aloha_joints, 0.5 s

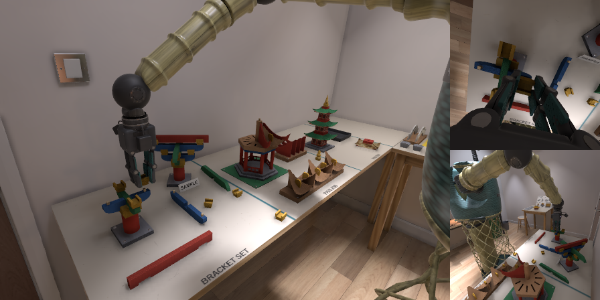R joints 102 27 48 95 101 54 86, 764 -112 168, 0 -1 -100, -43 -90 1, 27. Torso joints 814. Camera 329 357 502, 35 -86 -38, -92 -38 3
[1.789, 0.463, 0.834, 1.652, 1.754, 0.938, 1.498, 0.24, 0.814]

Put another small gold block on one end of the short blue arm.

[1.774, 0.457, 0.830, 1.643, 1.746, 0.927, 1.492, 0.20, 0.814]
